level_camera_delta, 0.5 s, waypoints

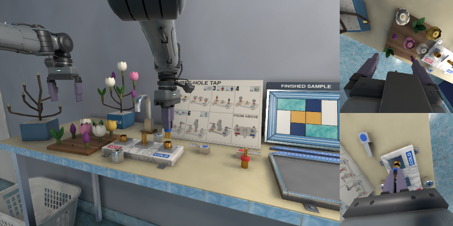R -7 161 592, 0 100 0, -53 0 -85, 8. L -412 79 696, 0 100 0, 100 0 -9, 94. Base. Camera 275, 0 20 98, 100 0 0

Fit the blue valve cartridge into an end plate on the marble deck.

R499508499500500500492 L500500500
